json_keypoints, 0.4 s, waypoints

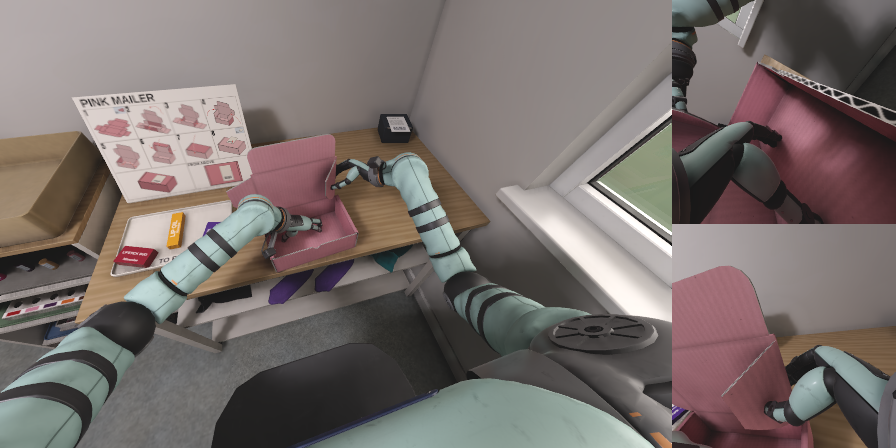R 563 -154 947, 5 84 -54, 99 -9 -5, 24, tips 11 20 104, 17 55 105, 3 57 106. L 506 -46 810, 25 1 -97, -11 99 -1, 81, tips 12 16 100, 18 -94 102, 3 -94 103. Base. Camera 124 -22 1369, 56 -19 -80, -28 -96 3
{"right": {"points": [557.2, -254.6, 1011.7, 540.9, -151.6, 948.5, 584.4, -155.4, 946.1], "thumb": [11.5, 19.8, 104.3], "index": [17.3, 55.4, 104.7], "middle": [3.4, 56.9, 105.8]}, "left": {"points": [476.5, -48.0, 925.9, 501.0, 3.7, 809.1, 511.6, -96.3, 810.3], "thumb": [12.4, 15.7, 100.5], "index": [17.6, -94.0, 101.8], "middle": [3.4, -94.4, 102.8]}, "base": [0.0, 0.0, 0.000]}

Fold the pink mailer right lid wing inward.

{"right": {"points": [560.5, -267.0, 1012.0, 541.5, -166.3, 946.3, 582.4, -167.0, 946.2], "thumb": [12.9, 21.7, 104.8], "index": [17.3, 55.3, 104.6], "middle": [3.9, 53.7, 104.9]}, "left": {"points": [478.1, -47.9, 913.8, 501.8, 4.9, 797.2, 512.9, -95.1, 797.6], "thumb": [17.4, 5.7, 102.5], "index": [18.0, -85.8, 104.6], "middle": [3.4, -93.5, 102.9]}, "base": [-0.1, 0.0, 0.000]}
